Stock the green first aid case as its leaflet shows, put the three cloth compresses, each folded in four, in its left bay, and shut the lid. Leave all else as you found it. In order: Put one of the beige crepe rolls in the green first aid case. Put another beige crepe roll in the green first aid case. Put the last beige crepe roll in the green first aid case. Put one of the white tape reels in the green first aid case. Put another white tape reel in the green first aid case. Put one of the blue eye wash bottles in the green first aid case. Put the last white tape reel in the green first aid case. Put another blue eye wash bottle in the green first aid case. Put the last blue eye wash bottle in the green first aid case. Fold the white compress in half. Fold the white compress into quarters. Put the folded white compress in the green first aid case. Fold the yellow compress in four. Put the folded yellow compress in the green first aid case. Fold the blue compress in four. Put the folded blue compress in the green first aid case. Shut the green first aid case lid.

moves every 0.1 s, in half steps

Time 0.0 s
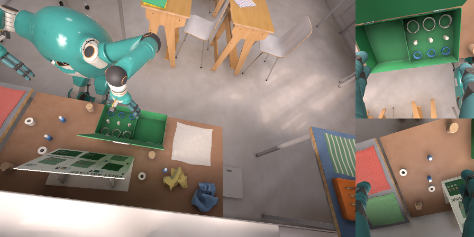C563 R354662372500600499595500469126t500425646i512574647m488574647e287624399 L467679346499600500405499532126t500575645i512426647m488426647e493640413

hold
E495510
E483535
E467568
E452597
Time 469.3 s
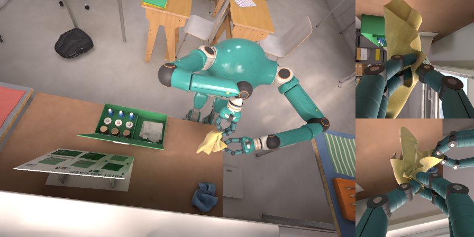C563 R585672323502593463596488474000t500500644i512510648m488512644e514634365 L601699311412547495505499400000t500504647i512494647m488494648e722663340

R500498502504472500500 L529464506502506471500
R500496500504472500500 L527464507500508470500
R500496500504472500500e491500509 L527464507500508470500
R500498500504472500500 L527462509500506470500
R500498500504472501500 L527462509500506470500
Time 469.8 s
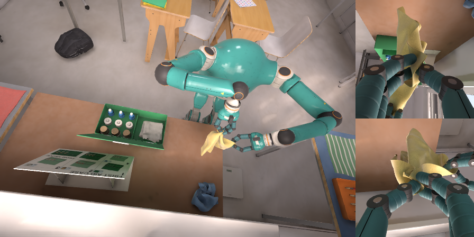C563 R585671324511594468599489500000t500500644i512510648m488512644e511635367 L609690314428569500499500400000t500504647i512495647m488494648e721648341

R500496500502472502500 L525460507498506468500
R502496500504472501500 L521460507498506468500
R500498500504472501500 L517458510498506470500
R500498502504472501500 L515456510498506470500
R500496500504472501500 L513454510498506468500
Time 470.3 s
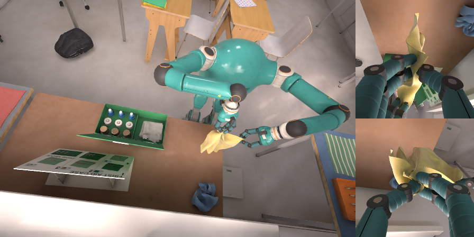C563 R586670324517595475596490526000t500500644i512510648m488512644e510637367 L616679316451587503493499400000t500504647i512495647m488494648e714635340

R502498500504472503500 L513454510498504470500
R502498500502474504500 L513456508499504472500
R502498500502476502500 L513460508497504474500
R500498500502482502500 L507472507498504480500
R500498500502490502500 L502484504499502488500
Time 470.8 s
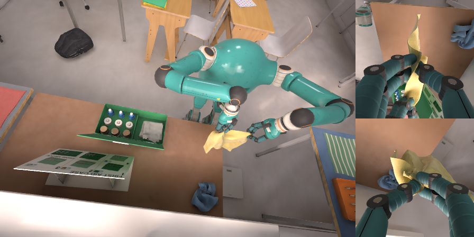C563 R586670324519597482588491547000t500500644i512510648m488512644e511639366 L619668319473596502489499401000t500504647i512495647m488494648e705625340

R500500500500496500500 L502494502
L502498500500500498500
R500500500
hold
hold
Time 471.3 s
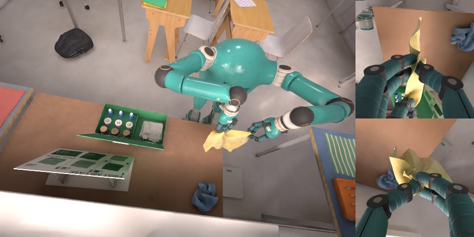C563 R586670324519596482587491549000t500500644i512510648m488512644e511639366 L620667319476597502489500401000t500504647i512495647m488494648e704624340

hold
hold
hold
hold
hold
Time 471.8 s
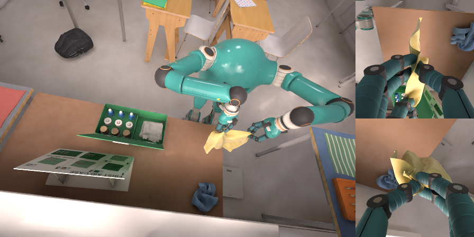C563 R586670324519597482587491549000t500500644i512510648m488512644e511639366 L620667319476597502489500401000t500504647i512495647m488494648e704624340

hold
hold
hold
hold
hold
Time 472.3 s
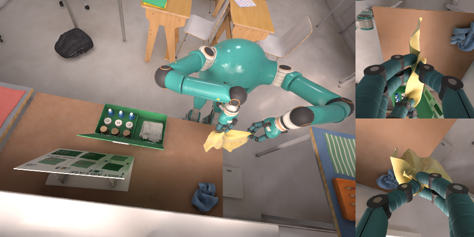C563 R586670324519597482587491549000t500500644i512510648m488512644e511639366 L620667319476597502489500401000t500504647i512495647m488494648e704624340

hold
Rt500507495i500489495m500498499
Rt500490500i500503498m500507501
Rt500480501i500516499m500514502
Rt500475501i500520499m500516502
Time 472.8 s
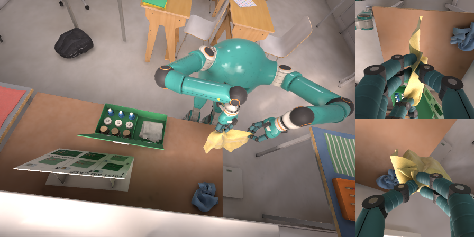C563 R586670324519597482587491549006t500492644i512513646m488518645e511639366 L620667319476597502489500401000t500504647i512495647m488494648e704624340

Rt500477501
Rt500487501i500509500
Rt500494500i500503500
hold
hold
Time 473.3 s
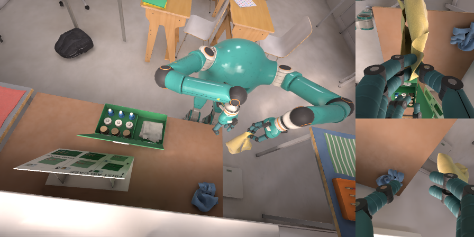C563 R586670324519597482587491549041t500470645i512529647m488529646e511639366 L620667319476597502489500401000t500504647i512495647m488494648e704624340

hold
hold
hold
hold
hold
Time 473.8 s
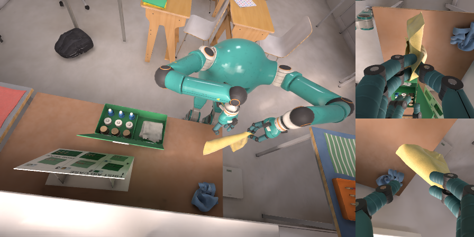C563 R586670324519597482587491549042t500470645i512529647m488529646e511639366 L620667319476597502489500401000t500504647i512495647m488494648e704624340

hold
hold
R494496503500496500500 L500498500
R487494506500492498500 L498498500502500502500
R475492509495486495500 L500496500
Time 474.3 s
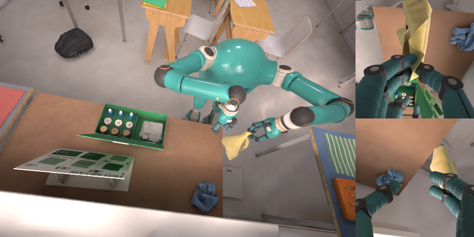C563 R585669324520596483585491551042t500470645i512529647m488529646e510639367 L620667319475597503489500401000t500504647i512495647m488494648e704624340

R469492510491480491500e459506541 L502494500
R469496508490476487500e459506545 L502492500500500502500
R473504507490476485500e459516545 L502492500
R476514505488476485500 L504494498500500502500
R480518504486476484500 L504492500
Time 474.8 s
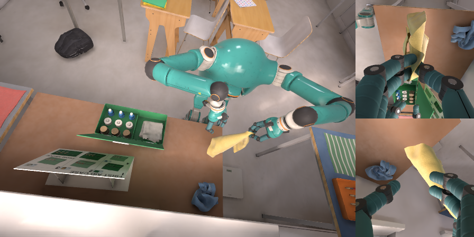C563 R578669326535591480571488569042t500470645i512529647m488529646e499642378 L620665319474596503489500401000t500504647i512495647m488494648e705624341

R482520502488478481500 L504494500500500502500
R482520504488478481500 L504492500
R482522502488476483500 L504492500500500502500
R484522502488476483500 L502492500500500502500
R486522502488478481500 L502494500500500502500
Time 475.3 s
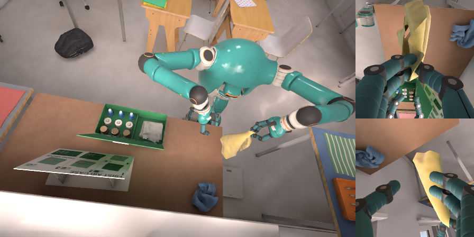C563 R573675327555581480552487584042t500470645i512529647m488529646e491648391 L621663319472596503489500401000t500504647i512495647m488494648e706624341

R486524502488478481500 L504494500500500504500
R490528501485480480500 L504492500
R496532500485484478500 L504492500
R500538500487486477500 L502492500500500502500
R504540500487486475500e491522521 L504494500
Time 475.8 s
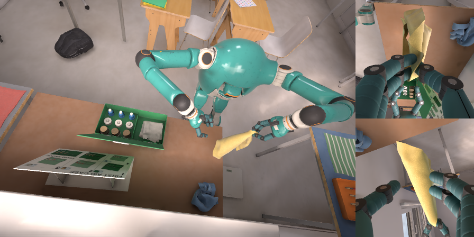C563 R572682327573566481534489593042t500470645i512529647m488529646e487653400 L622661319470595503489500401000t500504647i512495647m488494648e708623342

R506542499485486474500 L504494500500500502500
R506542499485488474500 L504492500
R506542499487488475500 L502492500500500502500
R506542497487488475500e500576502 L502494500502500504500
R504540498487488475500e504592503 L504494500
